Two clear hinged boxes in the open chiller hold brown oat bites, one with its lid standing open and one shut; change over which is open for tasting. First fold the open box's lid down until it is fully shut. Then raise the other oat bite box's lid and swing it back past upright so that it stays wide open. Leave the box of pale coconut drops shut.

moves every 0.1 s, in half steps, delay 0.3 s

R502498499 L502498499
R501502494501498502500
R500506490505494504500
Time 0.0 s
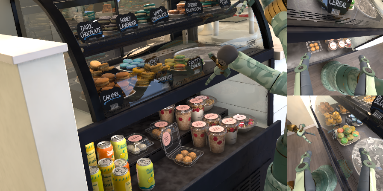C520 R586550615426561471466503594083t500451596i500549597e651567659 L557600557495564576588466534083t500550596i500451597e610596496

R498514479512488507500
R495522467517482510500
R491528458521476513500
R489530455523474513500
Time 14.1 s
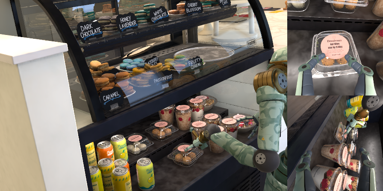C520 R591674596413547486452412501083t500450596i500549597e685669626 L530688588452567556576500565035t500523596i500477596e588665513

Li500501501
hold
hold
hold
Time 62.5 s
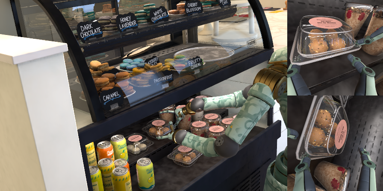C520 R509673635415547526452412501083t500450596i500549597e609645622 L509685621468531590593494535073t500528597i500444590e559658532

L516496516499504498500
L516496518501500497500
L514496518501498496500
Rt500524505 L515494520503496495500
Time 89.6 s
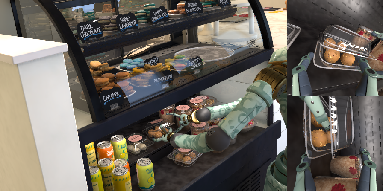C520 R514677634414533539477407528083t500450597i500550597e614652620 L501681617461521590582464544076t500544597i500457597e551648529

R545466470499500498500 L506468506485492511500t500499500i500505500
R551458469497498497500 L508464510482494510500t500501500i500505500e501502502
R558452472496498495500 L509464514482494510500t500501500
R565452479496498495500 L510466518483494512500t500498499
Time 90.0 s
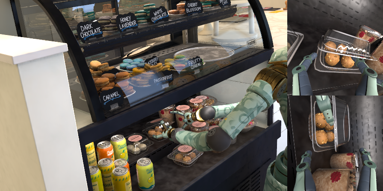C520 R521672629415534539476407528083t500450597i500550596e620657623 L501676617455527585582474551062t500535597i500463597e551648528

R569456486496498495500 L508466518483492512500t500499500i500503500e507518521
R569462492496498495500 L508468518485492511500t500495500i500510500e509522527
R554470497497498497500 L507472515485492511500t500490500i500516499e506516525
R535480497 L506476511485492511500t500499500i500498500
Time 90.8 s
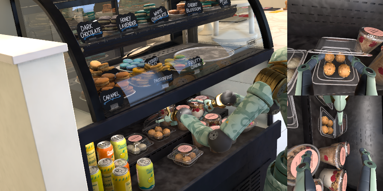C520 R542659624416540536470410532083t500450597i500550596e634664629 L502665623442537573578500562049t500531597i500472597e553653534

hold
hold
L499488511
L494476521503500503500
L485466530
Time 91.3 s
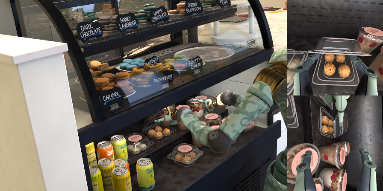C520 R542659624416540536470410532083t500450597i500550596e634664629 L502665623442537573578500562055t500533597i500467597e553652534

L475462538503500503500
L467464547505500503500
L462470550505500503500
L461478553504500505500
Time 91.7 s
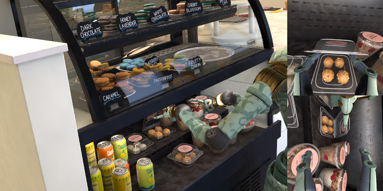C520 R542659624416540536470410532083t500450597i500550596e634664629 L500660628442535573578500562055t500533597i500467597e550651540

L459488555504500505500
L461498553506500504500
L465504547
L473508538505500503500
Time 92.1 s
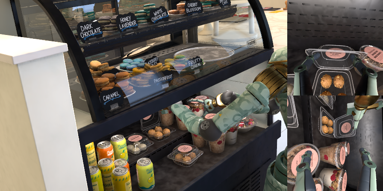C520 R542659624416540536470410532083t500450597i500550596e634664629 L491655639441531574578500562055t500533597i500467597e547647554

L478510530506500504500
L484510522504500505500
L492506513504500505500
L498502507
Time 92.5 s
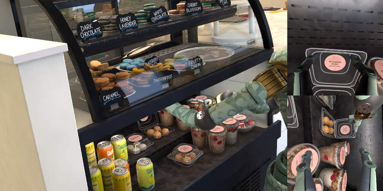C520 R542659624416540536470410532083t500450597i500550596e634664629 L483657648440527576578499562055t500533597i500467597e547642566

hold
hold
hold
hold
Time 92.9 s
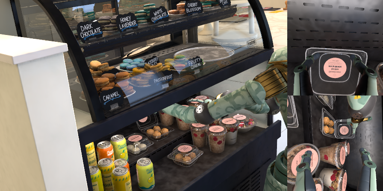C520 R542659624416540536470410532083t500450597i500550596e634664629 L481658651440524576578500562055t500533597i500467597e547640570

hold
L507496496
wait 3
L513496489t500510500i500489500
L522494476t500514500i500484500
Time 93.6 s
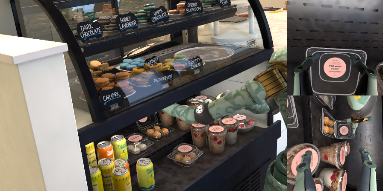C520 R542659624416540536470410532083t500450597i500550596e634664629 L481658651440524576578500562055t500533597i500467597e547641569

L534492457t500512500
L548492440499500498500t500508499
L555492425497500497500
L555496419494500496500t500502500
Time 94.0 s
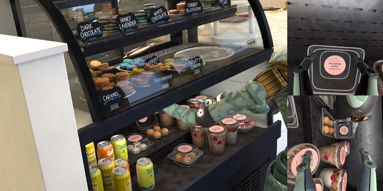C520 R542659624416540536470410532083t500450597i500550596e634664629 L484658648440524576578500562078t500544597i500455597e548646562

L556500414492500494500
L556504414492502494500
L556506414491502492500
L554506415489502493500
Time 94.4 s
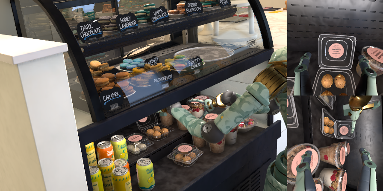C520 R542659624416540536470410532083t500450597i500550596e634664629 L494657631440528575578500562083t500550596i500451597e551653541

L555508417489502493500
L553510419491502490500
L552508426491502490500e531478429
L548508434489502493500e540492443
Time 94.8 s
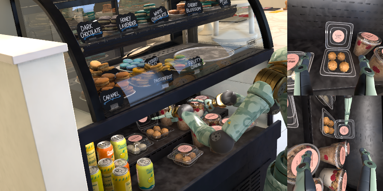C520 R542659624416540536470410532083t500450597i500550596e634664629 L506659613443537573579500561083t500550596i500451597e555649521

L536506450492502496500e532494458
L525504467495500497500
L513500483
hold
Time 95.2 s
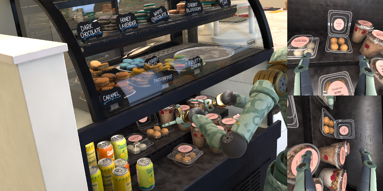C520 R542659624416540536470410532083t500450597i500550596e634664629 L516661598446545571580500560083t500550597i500451597e563646507

hold
hold
hold
hold
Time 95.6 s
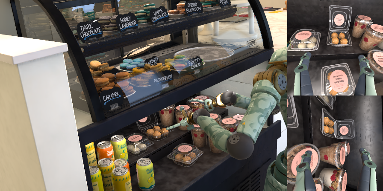C520 R542659624416540536470410532083t500450597i500550596e634664629 L518662595447547571580500560083t500550597i500451597e564645505

L500500500
hold
hold
hold
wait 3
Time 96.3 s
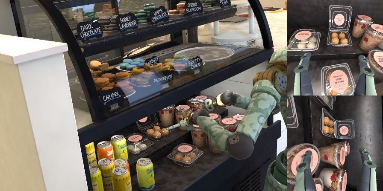C520 R542659624416540536470410532083t500450597i500550596e634664629 L518662595447547571580500560083t500550597i500451597e564645505

hold
hold
hold
hold
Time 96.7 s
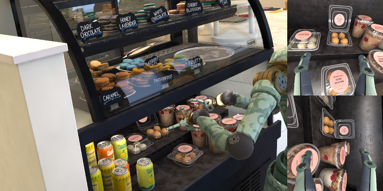C520 R542659624416540536470410532083t500450597i500550596e634664629 L518662595447547571580500560083t500550597i500451597e564645505

hold
hold
hold
hold
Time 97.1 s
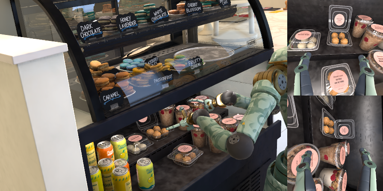C520 R542659624416540536470410532083t500450597i500550596e634664629 L518662595447547571580500560083t500550597i500451597e564645505

done
